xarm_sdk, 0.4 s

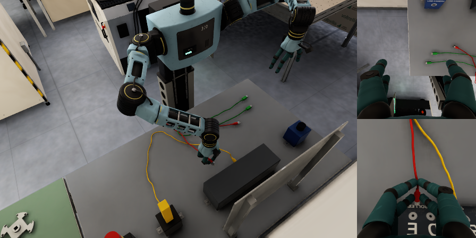R 486 -196 63, 0 1 -100, -6 100 1, 0, tips 18 -5 132, 19 9 131, -19 13 131, -19 -10 131. L 382 310 282, 0 0 -100, 0 -100 0, 112, tips 19 66 131, 19 -66 131, -19 -66 131, -19 66 131. Base. Camera 846 -512 966, -54 28 -79, 53 84 -6
right.set_servo_cartesian([486.3, -196.4, 63.0, 179.7, -0.2, -176.3])
right.set_gripper_position(0)
right.move_thumb(18.1, -5.0, 131.6)
right.move_index(18.6, 8.8, 131.5)
right.move_middle(-18.6, 12.7, 131.2)
right.move_ring(-18.6, -10.2, 130.8)
left.set_servo_cartesian([382.3, 310.0, 282.0, 179.9, 0.1, 0.0])
left.set_gripper_position(850)
left.move_thumb(18.6, 66.1, 131.0)
left.move_index(18.6, -66.1, 131.1)
left.move_middle(-18.6, -66.1, 131.1)
left.move_ring(-18.6, 66.1, 131.0)
base.move(0.0, 0.0, 0.0)

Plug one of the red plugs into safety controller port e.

right.set_servo_cartesian([509.9, -202.7, 51.9, 179.9, -0.1, -177.9])
right.move_thumb(18.2, 17.9, 118.3)
right.move_index(18.6, -23.5, 110.7)
right.move_middle(-18.6, -19.0, 112.3)
right.move_ring(-18.6, 20.4, 112.1)
left.set_servo_cartesian([383.2, 310.8, 281.3, 180.0, 0.2, 0.1])
base.move(0.1, 0.0, 0.0)
